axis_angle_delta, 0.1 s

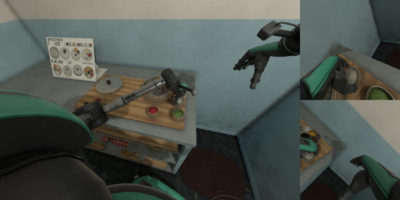R 581 -80 255, 0 0 -100, 91 42 0, 96, tips 15 -12 123, 21 106 124, 4 106 125, -13 107 122, -28 104 102. L 548 130 54, 0 1 -100, -98 18 0, 35, tips 15 -12 125, 15 -81 125, 6 -44 71, -10 -40 63, -21 -39 57. Base. Camera 113 42 505, 57 38 -73, 50 -86 -5

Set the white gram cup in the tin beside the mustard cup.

right position: 0.0 0.0 0.0
left position: 0.0 0.0 0.7; gripper: 1.9; thumb: 0.1 -1.0 -0.1; index: 0.1 0.8 -0.1; middle: 0.0 0.0 -0.3; ring: 0.0 0.0 -0.3; little: 0.1 -0.1 -0.2
